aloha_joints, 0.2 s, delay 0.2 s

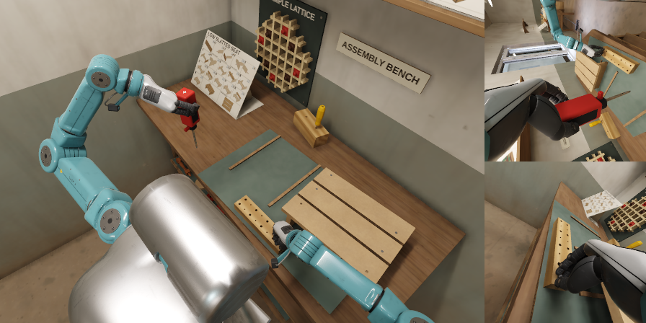R joints 79 30 -92 120 49 -57 38, 394 6 63, 0 0 -100, 53 85 0, 3, tips 14 35 125, 24 52 125, 6 53 125. L joints 125 95 -66 115 123 -76 -71, 379 377 452, 79 6 -61, -7 100 0, 36, tips 15 -21 124, 24 -72 126, 6 -71 125. Torso joints 314. Base. Camera 21 -173 959, 47 44 -77, 68 -73 0
[2.180, 1.656, -1.154, 2.012, 2.154, -1.335, -1.240, 0.37, 0.015, -0.021, 0.124, 0.024, -0.072, 0.126, 0.006, -0.071, 0.125, 1.375, 0.531, -1.604, 2.089, 0.853, -1.002, 0.670, 0.03, 0.014, 0.035, 0.125, 0.024, 0.052, 0.125, 0.006, 0.053, 0.125, 0.314, 0.000, 0.000, 0.000]

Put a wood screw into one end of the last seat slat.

[2.182, 1.654, -1.152, 2.012, 2.154, -1.337, -1.238, 0.21, 0.020, -0.057, 0.111, 0.021, -0.052, 0.120, 0.006, -0.053, 0.118, 1.375, 0.531, -1.602, 2.090, 0.851, -1.002, 0.671, 0.00, 0.016, 0.041, 0.124, 0.023, 0.051, 0.125, 0.006, 0.052, 0.125, 0.314, 0.000, 0.000, 0.000]
